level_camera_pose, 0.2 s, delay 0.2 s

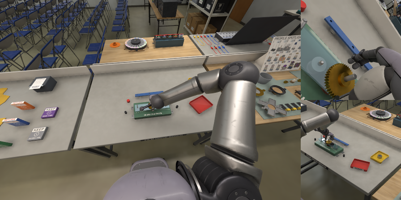R 11 574 363, -1 100 0, -13 0 99, 69, tips 12 -2 105, 20 80 105, 5 80 106, -8 34 55. Base. Head -8 55. Camera 1451, 0 82 57, 100 0 0
R503644341499600500487500599069t500500500i500500500m500500500r500500500 B500500500 E500500

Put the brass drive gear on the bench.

R503645341500600500487500599069i500500501 E500499
